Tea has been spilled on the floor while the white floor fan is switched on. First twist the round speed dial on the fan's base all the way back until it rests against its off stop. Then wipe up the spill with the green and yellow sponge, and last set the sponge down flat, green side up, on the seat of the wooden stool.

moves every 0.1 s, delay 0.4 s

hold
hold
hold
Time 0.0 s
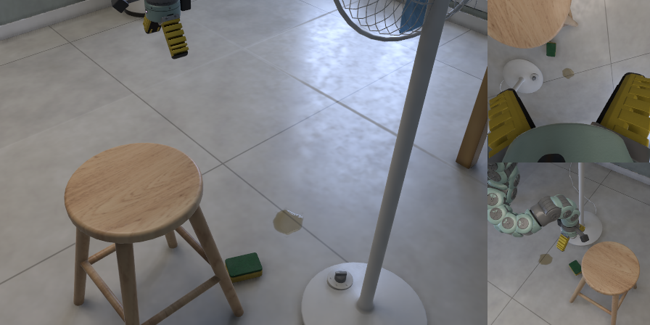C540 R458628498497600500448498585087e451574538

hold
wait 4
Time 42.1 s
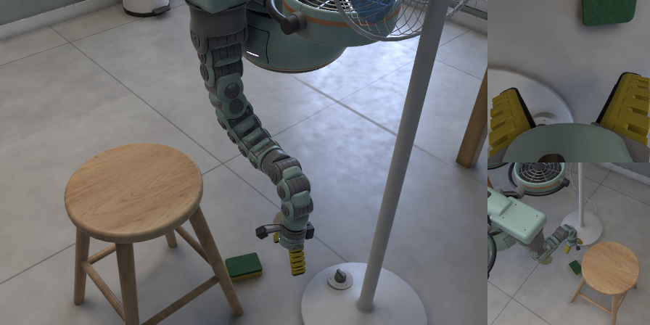C540 R526776478490599494469502595085e512719517

R469506507496502515500
R478504505496501512500
R488502502498501507500
hold
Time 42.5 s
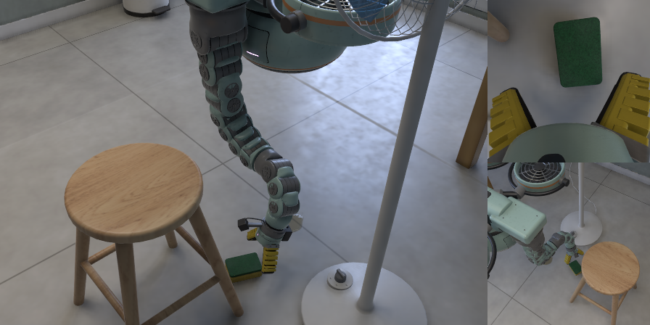C540 R507780483465593489472500596085e506723523

hold
hold
hold
R500500501
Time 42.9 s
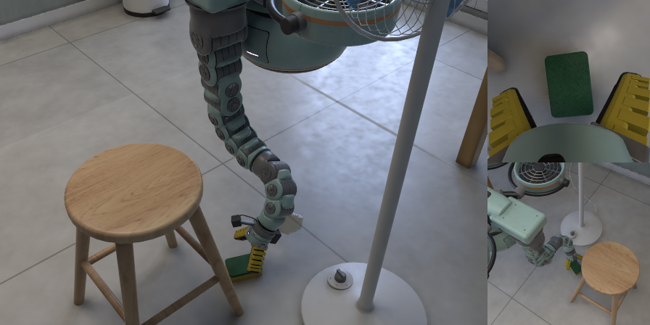C540 R499782484452587487474500596085e504725526

hold
hold
hold
hold
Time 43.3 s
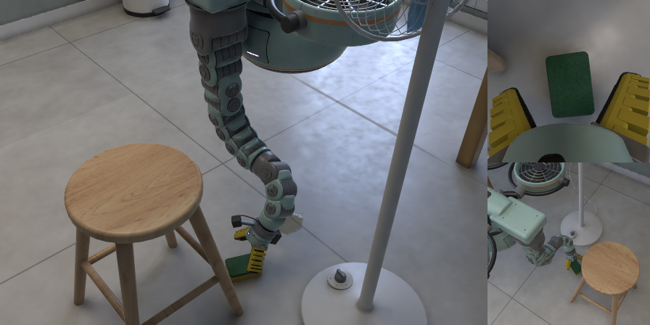C540 R499782484452587487474500596085e504725525

hold
hold
hold
hold
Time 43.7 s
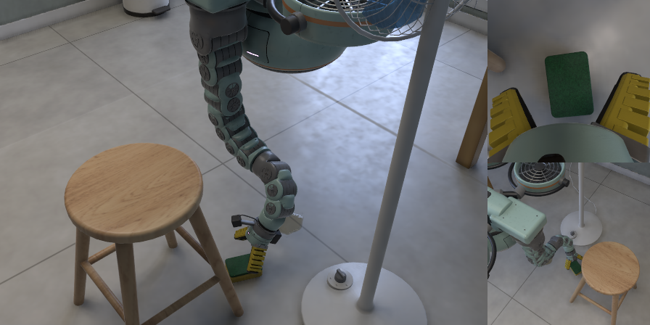C540 R499782484452587487474500596085e504725525

hold
hold
hold
hold
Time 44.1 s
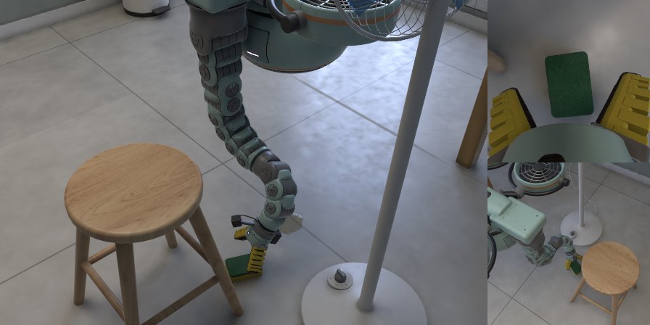C540 R499782484452587487474500596085e504725525

hold
hold
hold
hold
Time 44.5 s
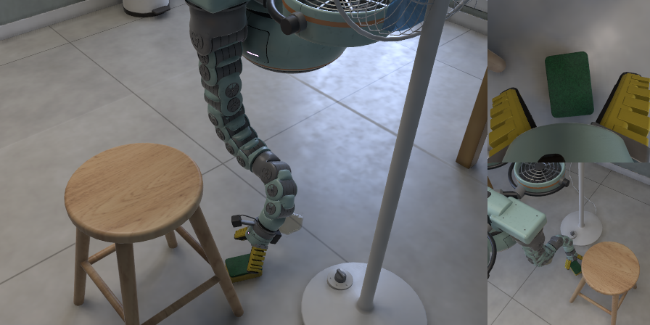C540 R499782484452587487474500596085e504725525

hold
hold
hold
hold
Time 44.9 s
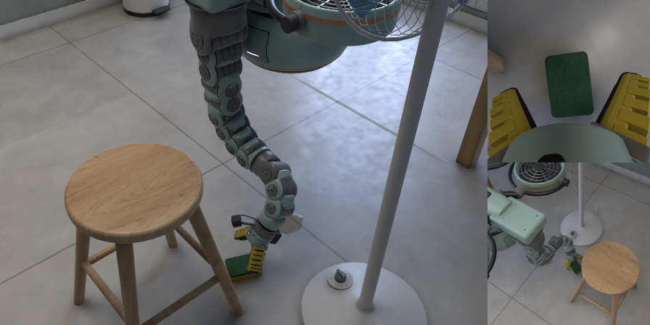C540 R499782484452587487474500596085e504725525

hold
hold
hold
hold
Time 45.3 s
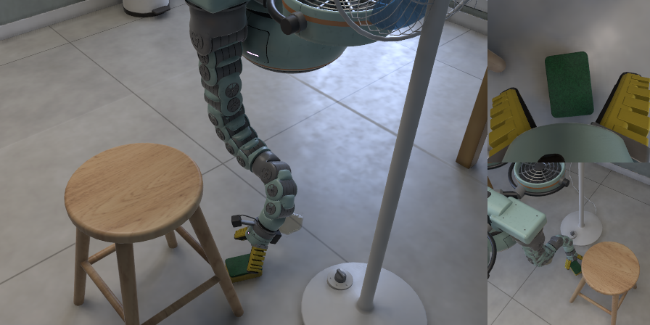C540 R499782484452587487474500596085e504725525

hold
hold
hold
hold
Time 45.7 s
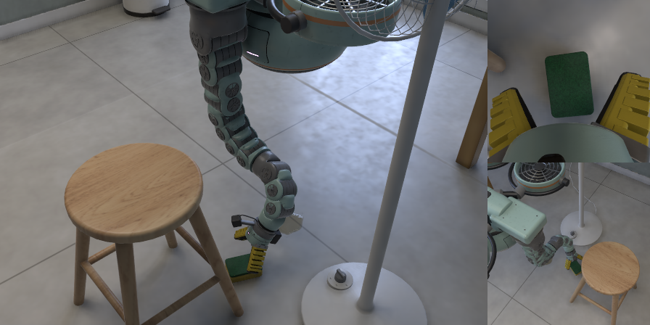C540 R499782484452587487474500596085e504725525

hold
hold
hold
hold
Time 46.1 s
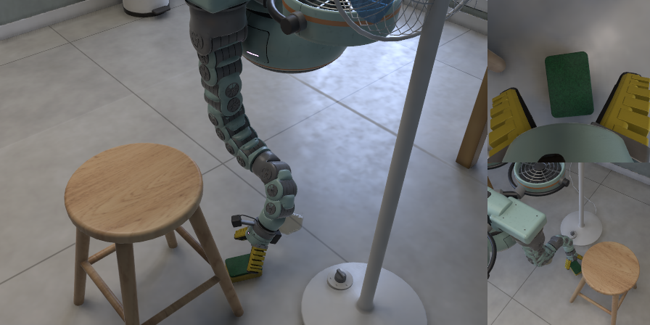C540 R499782484452587487474500596085e504725525

hold
hold
hold
hold
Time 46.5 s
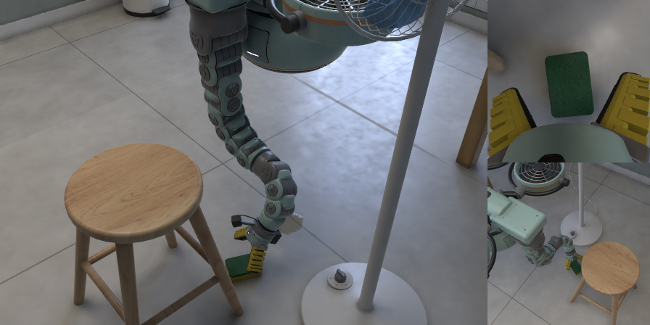C540 R499782484452587487474500596085e504725525

hold
hold
hold
hold
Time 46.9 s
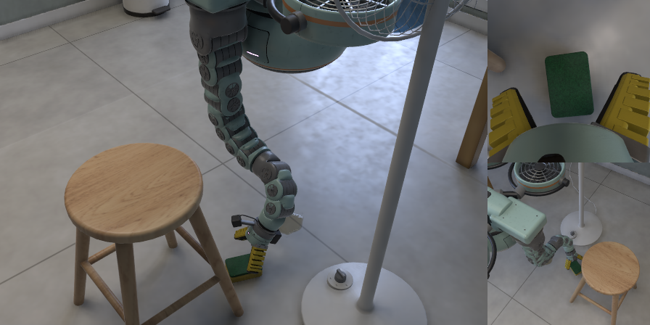C540 R499782484452587487474500596085e504725525

hold
hold
hold
hold
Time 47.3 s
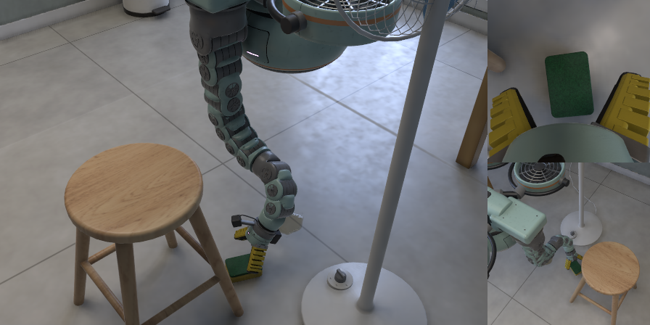C540 R499782484452587487474500596085e504725525

hold
hold
hold
hold
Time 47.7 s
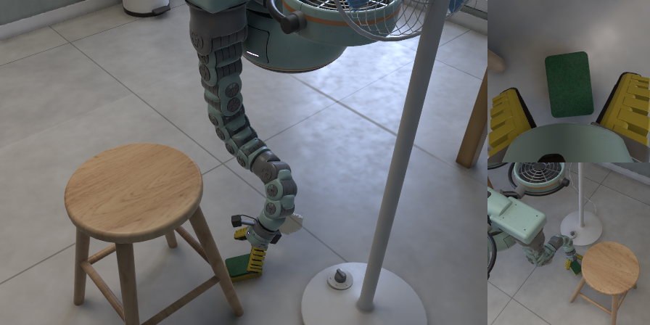C540 R499782484452587487474500596085e504725525

hold
hold
hold
hold
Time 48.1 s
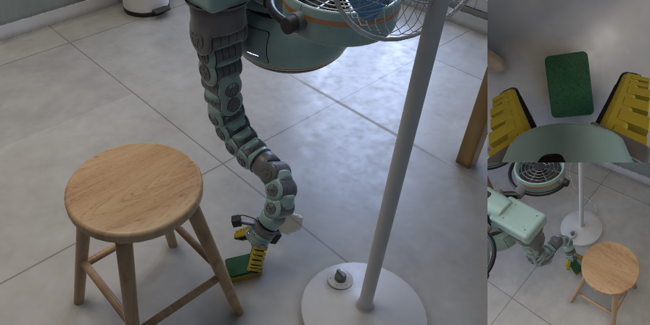C540 R499782484452587487474500596085e504725525

hold
hold
hold
hold
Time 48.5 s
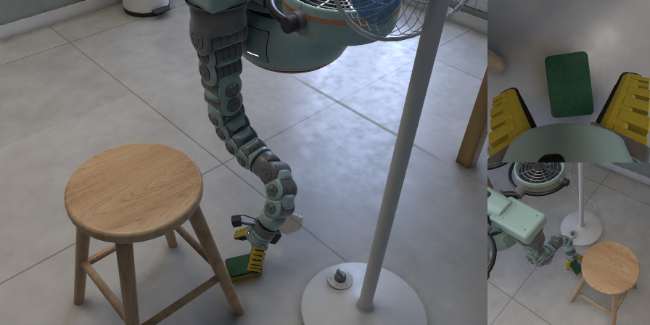C540 R499782484452587487474500596085e504725525

hold
hold
hold
R498510499500500500486
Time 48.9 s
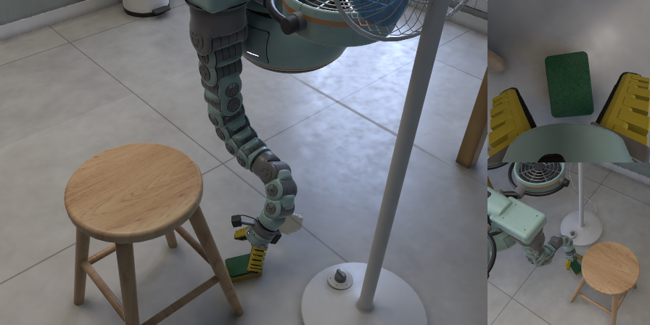C540 R499782484452587487474500596085e504725525

R495519499500501500500
R495521499
R498517499
R500513500
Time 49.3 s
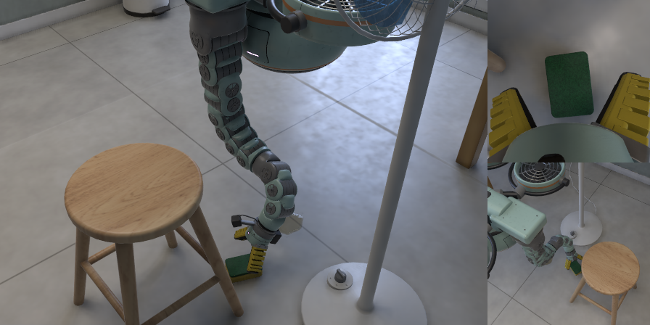C540 R499782484452587487474500596085e504725525

R500510501
hold
R500502500
hold
